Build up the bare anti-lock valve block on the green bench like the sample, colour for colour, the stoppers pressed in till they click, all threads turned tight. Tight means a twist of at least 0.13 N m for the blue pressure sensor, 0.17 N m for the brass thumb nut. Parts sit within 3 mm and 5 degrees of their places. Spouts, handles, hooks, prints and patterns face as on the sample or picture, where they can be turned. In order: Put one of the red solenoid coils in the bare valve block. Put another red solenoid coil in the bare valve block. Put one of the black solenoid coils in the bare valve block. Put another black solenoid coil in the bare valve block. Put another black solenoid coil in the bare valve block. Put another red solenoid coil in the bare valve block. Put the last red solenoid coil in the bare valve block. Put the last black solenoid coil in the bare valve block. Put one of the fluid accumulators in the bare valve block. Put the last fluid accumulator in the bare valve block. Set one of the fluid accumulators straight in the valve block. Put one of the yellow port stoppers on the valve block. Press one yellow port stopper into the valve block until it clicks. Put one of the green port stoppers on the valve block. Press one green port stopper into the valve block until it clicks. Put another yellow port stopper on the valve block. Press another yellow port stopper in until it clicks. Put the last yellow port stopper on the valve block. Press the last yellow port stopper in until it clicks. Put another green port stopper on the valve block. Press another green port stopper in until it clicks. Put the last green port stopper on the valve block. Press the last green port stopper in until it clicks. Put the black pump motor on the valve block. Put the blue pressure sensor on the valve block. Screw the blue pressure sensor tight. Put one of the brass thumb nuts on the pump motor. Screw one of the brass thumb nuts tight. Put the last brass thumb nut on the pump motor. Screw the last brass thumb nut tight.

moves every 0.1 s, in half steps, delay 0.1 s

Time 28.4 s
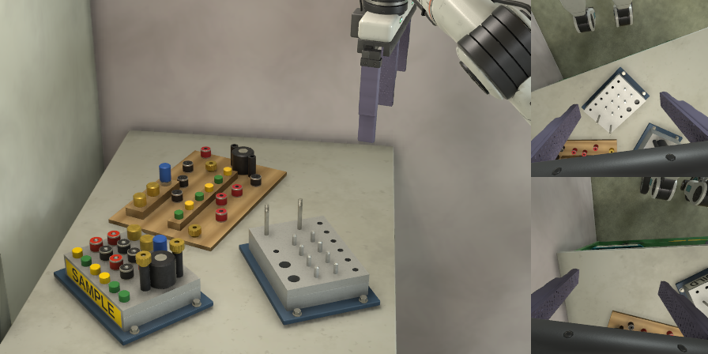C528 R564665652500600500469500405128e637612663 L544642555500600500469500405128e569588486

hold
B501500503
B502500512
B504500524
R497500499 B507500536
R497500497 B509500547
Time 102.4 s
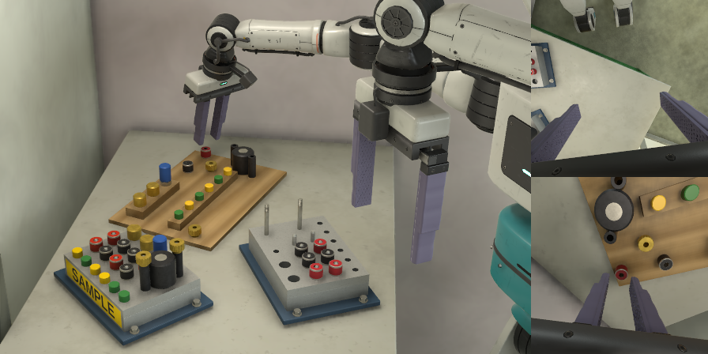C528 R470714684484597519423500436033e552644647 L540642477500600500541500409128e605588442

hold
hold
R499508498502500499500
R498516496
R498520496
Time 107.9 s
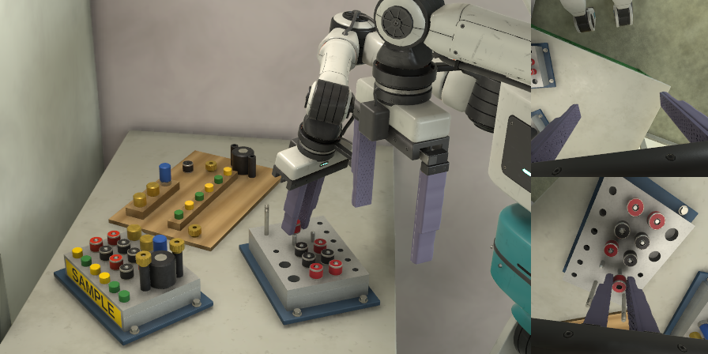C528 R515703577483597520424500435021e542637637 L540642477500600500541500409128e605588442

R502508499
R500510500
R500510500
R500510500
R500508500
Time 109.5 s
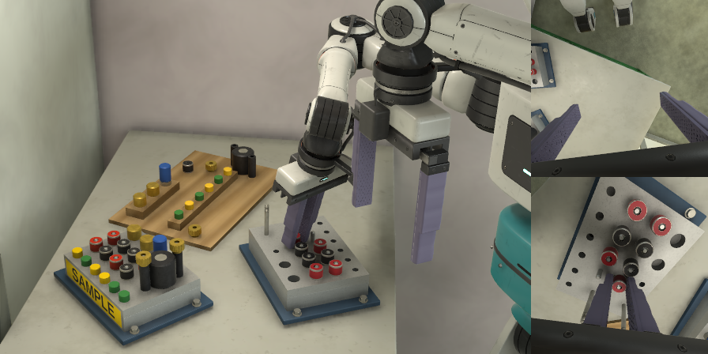C528 R515709577483596520424500435021e541640637 L540642477500600500541500409128e605588442

R500500500500500500507
hold
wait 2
R500498500
hold
hold
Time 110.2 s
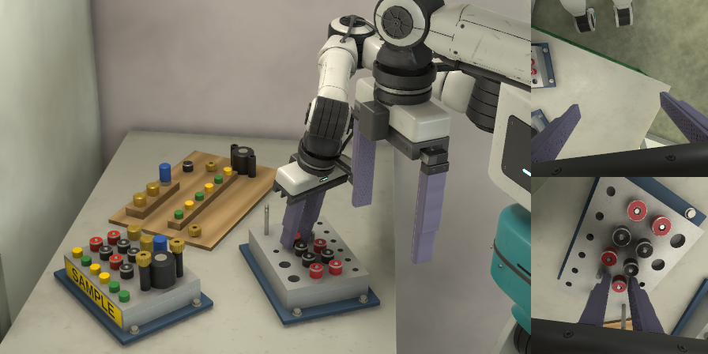C528 R515709577483596520424500435028e541639637 L540642477500600500541500409128e605588442

hold
hold
R500482500
R500462500
R499440498
R500428500
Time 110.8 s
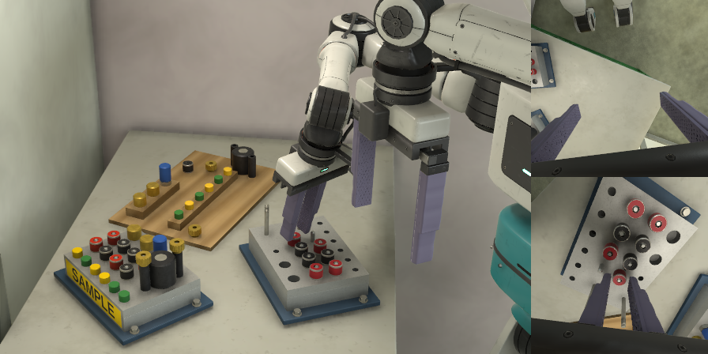C528 R515701577483597520424500435028e541638637 L540642477500600500541500409128e605588442

R497436506499506498500
R492452515498514496500
R485470531496524497500
R478484544494530497505
R475494550494534497500
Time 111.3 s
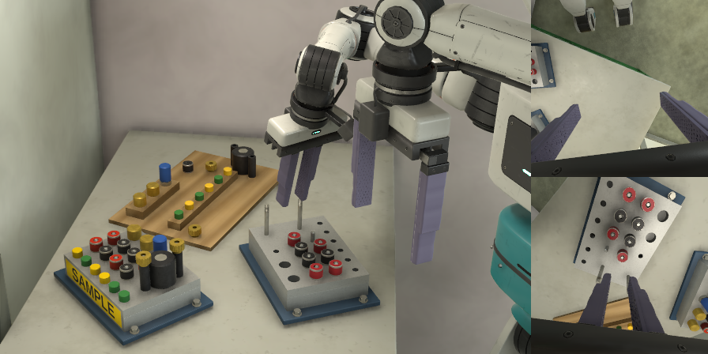C528 R512690583489598519414500449028e545636640 L540642477500600500541500409128e605588442

R473502551494536497500
R473506551494536497500
R473508551494534497500
R473508551493534499500
R471510552493536499500
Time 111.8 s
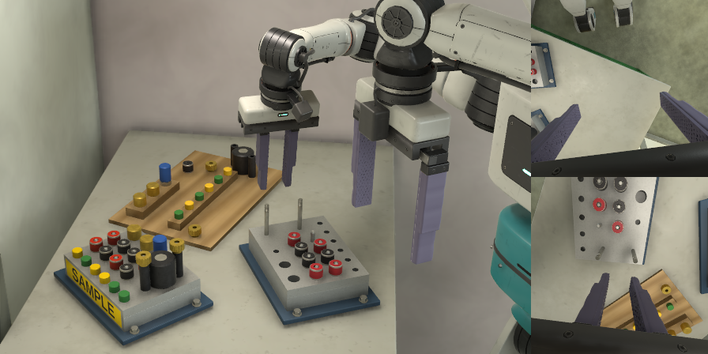C528 R505691597498599514402500480033e551639646 L540642477500600500541500409128e605588442

R472510549493534499500
R471510547494534501500
R472510549492536502500
R470510550492536502500
R470512550492534502500
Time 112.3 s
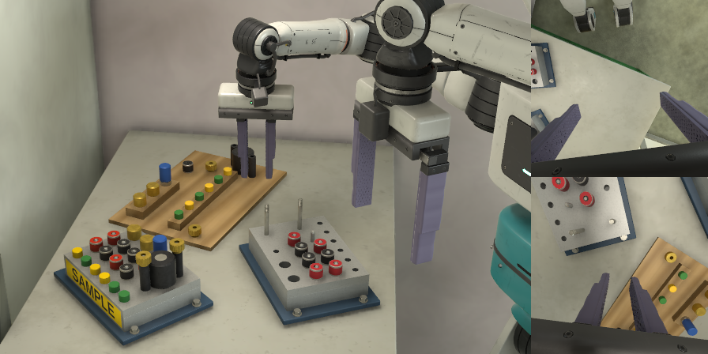C528 R497694611501600506401500514033e556642649 L540642477500600500541500409128e605588442

R469512548493534504500
R469510548493534504500
R470510550495534503500
R470510550495536503500
R469510548494536506500
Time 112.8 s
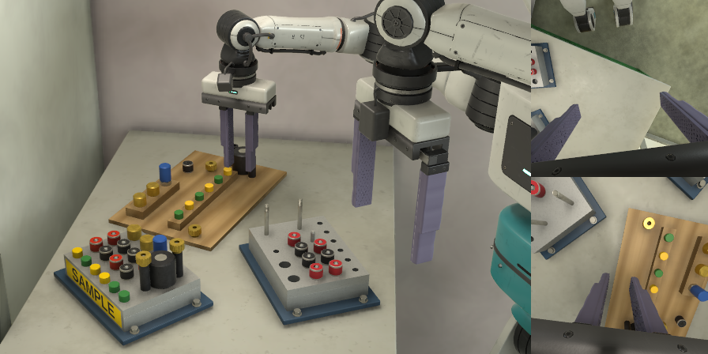C528 R489697624500600499411501545033e558643651 L540642477500600500541500409128e605588442

R470510550494534506500
R468510551494534506500
R467512549494534506500
R467512549495534507500
R468510551495536507500
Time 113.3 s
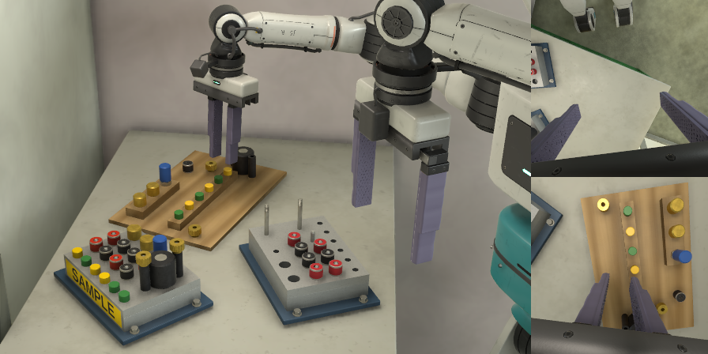C528 R480700638494600494430501572033e558643651 L540642477500600500541500409128e605588442

R468508551497536506500
R467510549498534508500
R466512550498534508500
R468514554498536508500
R468516551498536508500e490492494 Le498500501
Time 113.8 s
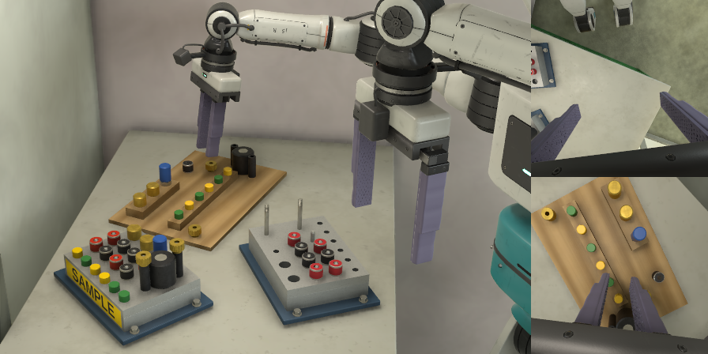C528 R471703652486599493458500591033e555643649 L540642477500600500541500409128e605588442

R468518551498534508500
R468518551498534510500
R471528547500534509500
R474532541500534509500
R484534529499526507500
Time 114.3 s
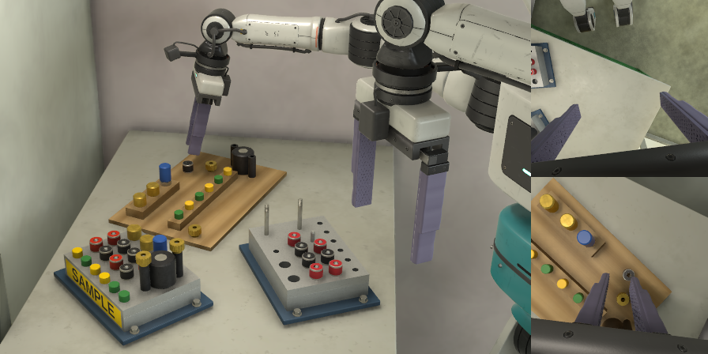C528 R463710665477597497490500599033e551643647 L540642477500600500541500409128e605588442

R490530515500518504500
R497518506
R498506501501502502500
hold
hold
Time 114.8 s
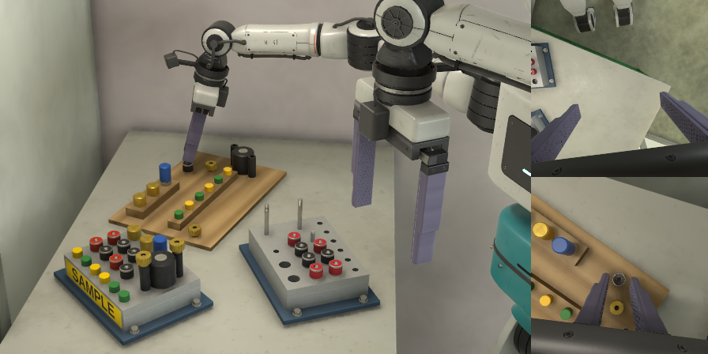C528 R462714667474597499498500600033e551644647 L540642477500600500541500409128e605588442

R499506498
R499514498
R500520500
R500524500
R500524500
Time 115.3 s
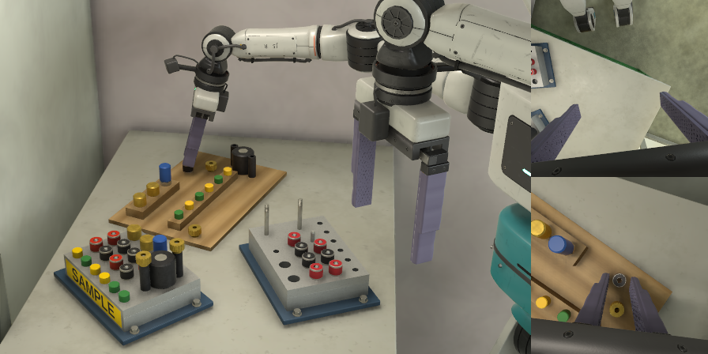C528 R462718667474597499498500600033e551645646 L540642477500600500541500409128e605588442

R500522500
hold
R500504500
hold
R501500502500500500479
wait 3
